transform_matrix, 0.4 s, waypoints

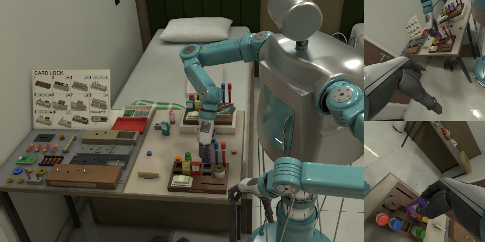R 363 -99 952, 0 -22 -98, 59 78 -18, 15, tips 15 32 124, 24 61 125, 7 61 125. L 376 305 1045, 0 0 -100, -47 88 0, 96, tips 15 12 123, 21 -106 124, 4 -106 125. Base. Camera 728 971 1854, -21 -80 -55, -95 31 -9
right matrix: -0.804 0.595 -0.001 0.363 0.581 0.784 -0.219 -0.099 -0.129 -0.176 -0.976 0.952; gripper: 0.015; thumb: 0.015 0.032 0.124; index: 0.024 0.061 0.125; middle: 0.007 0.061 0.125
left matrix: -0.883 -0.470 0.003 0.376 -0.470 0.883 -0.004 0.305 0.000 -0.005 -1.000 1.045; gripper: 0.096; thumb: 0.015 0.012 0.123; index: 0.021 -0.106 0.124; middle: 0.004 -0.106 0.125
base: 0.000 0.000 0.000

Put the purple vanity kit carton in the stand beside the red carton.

right matrix: -0.871 0.490 0.025 0.363 0.471 0.850 -0.236 -0.099 -0.137 -0.193 -0.972 0.902; gripper: 0.000; thumb: 0.015 0.036 0.123; index: 0.024 0.060 0.125; middle: 0.007 0.058 0.124
left matrix: -0.879 -0.477 0.001 0.376 -0.477 0.879 -0.003 0.305 0.000 -0.003 -1.000 1.045
